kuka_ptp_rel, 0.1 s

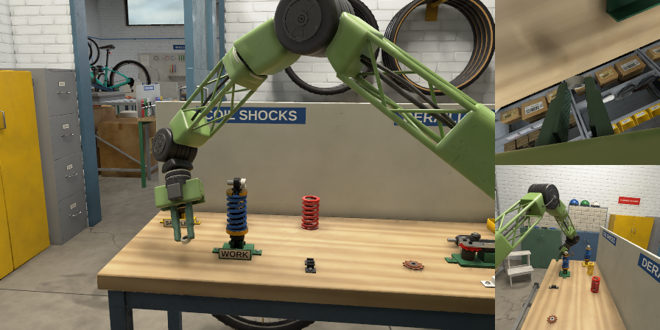R joints -15 49 83 22 77 54, 828 304 60, -52 24 -82, -69 -68 24, 21. Torso joints 559. Base. Camera 86 773 429, 73 -65 -21, -67 -75 0

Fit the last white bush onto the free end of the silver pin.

PTP_REL {A1 0.01, A2 -0.83, A3 0.44, A4 -0.75, A5 -1.01, A6 4.16}
GRIP(10.9)
